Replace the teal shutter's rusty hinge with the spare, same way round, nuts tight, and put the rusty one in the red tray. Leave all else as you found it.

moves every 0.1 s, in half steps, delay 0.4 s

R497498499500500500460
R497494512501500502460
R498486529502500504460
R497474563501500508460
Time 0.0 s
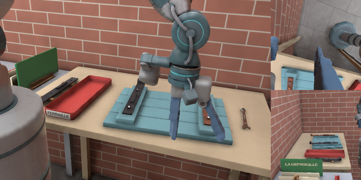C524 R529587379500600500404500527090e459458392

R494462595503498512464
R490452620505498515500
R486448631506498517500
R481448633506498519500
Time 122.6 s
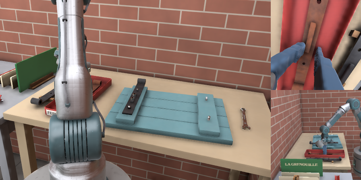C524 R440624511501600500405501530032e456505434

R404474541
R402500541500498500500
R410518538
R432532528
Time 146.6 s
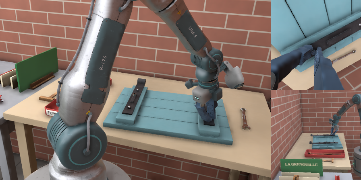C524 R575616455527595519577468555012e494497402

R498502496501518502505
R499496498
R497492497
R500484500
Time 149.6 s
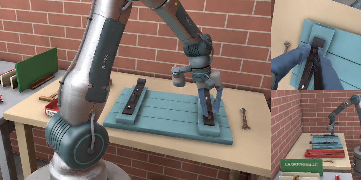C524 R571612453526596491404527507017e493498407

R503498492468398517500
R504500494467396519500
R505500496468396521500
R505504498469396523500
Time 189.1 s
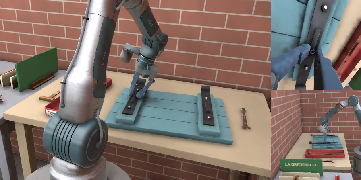C524 R501615495470595506407469518018e485500420

R502498499
R502498499500500500496
hold
hold
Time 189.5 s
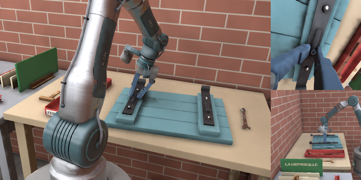C524 R502615495470595506407469518018e485500421

hold
hold
R497498499500500500495
hold
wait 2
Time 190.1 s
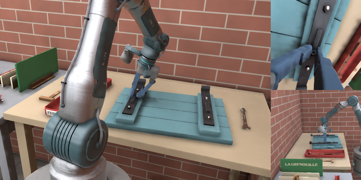C524 R502615495470595506407469518013e485500421

hold
hold
R501498497
hold
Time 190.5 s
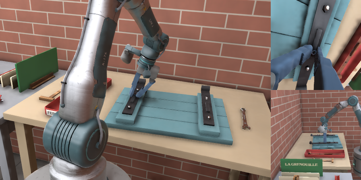C524 R502616495470595506407469518012e485500421

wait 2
R499494498
R499488498
R499484498
R503480497502496499500
R523466498504480494500
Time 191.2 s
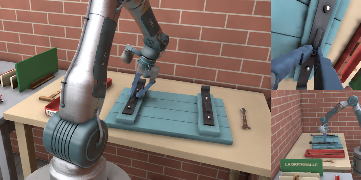C524 R502616495469595506407469518012e485500421

R551456497506458489500
R582466496508430483500
R603484496509410481500
R614494495506402480500
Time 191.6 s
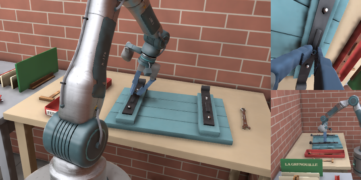C524 R503612495470595506406469515012e485500420

R614498495504402480500
R612498496499402483500
R612498496495402485500
R609498495492402488500
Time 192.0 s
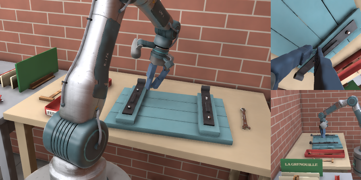C524 R521606495480598499409481462012e488501421

R609500495491402489500
R609500495488404492500
R608500496484406494500
R601502496480412496500
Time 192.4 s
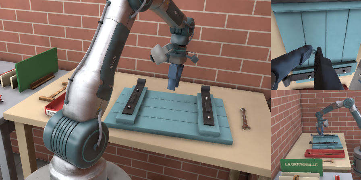C524 R545606494495599489455488411012e496506428

R591508497480420496500
R571520497483438497500
R549528498488456499500
R524528500493476499500
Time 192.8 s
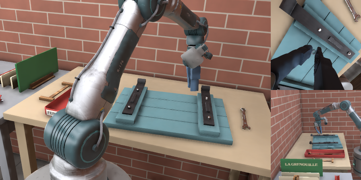C524 R568607494508598481522480405012e505513434

R507520501
R497510499
hold
hold
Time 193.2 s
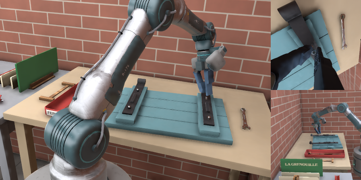C524 R582611494518595476557470424012e512520439

hold
R496502500
R493504499
R493506499
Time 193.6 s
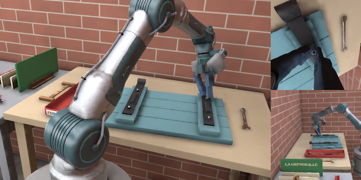C524 R583614494519595475558469425012e512521440

R497506497
R497506499
R497506499
hold
hold
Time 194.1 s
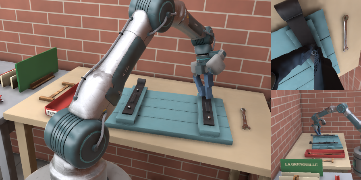C524 R582615494519595476558469425012e512521440

hold
R500500500
R500502500500502500500
R497504499500520500500
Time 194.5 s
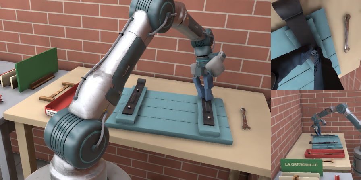C524 R582617493519595475558469425012e512522440

R497506499502544499500
R495506498502574499500
R492506497500594500500
R491506500500604500500
R489506500500606500500
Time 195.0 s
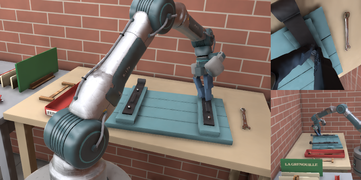C524 R582617493516595474551469419012e513523441

R490506502500608500500
R490506502500608500500
R491504504500606500500
R492504506500606500500
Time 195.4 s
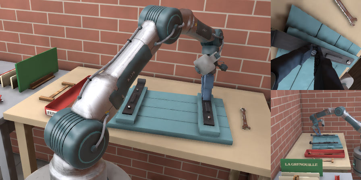C524 R580617493496595469489469406012e520530444

R492504506500608500500
R494504507500608500500
R494504507500606500500
R497504508498606501500
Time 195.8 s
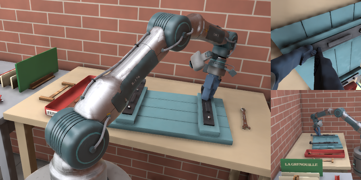C524 R579617494476595481426469440012e526535443

R499506507498608501500
R499506507501608502500
R501506506501606502500
R501506506499606503500
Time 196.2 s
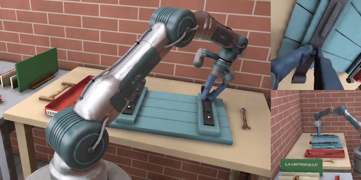C524 R578617496470595504405470509012e527530436

R502506504498604501500
R502506504498602501500
R501506502501596502500
R501506502501590502500
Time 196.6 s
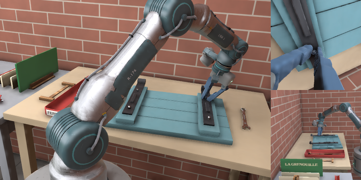C524 R580617497481595525439468573012e523521428

R500506500501582502500
R500506500500576500500
R500506500500570500500
R499506498501568502500
